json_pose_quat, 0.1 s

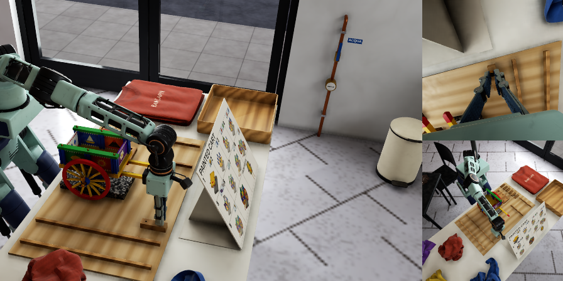R 659 -270 58, 0 0 -100, 0 -100 0, 11. Base. Camera 945 -1278 1070, -12 81 -57, 98 20 7
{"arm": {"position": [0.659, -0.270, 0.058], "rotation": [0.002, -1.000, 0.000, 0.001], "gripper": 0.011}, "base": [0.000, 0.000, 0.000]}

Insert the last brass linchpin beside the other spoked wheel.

{"arm": {"position": [0.659, -0.270, 0.062], "rotation": [0.001, -1.000, 0.000, 0.000], "gripper": 0.000}}
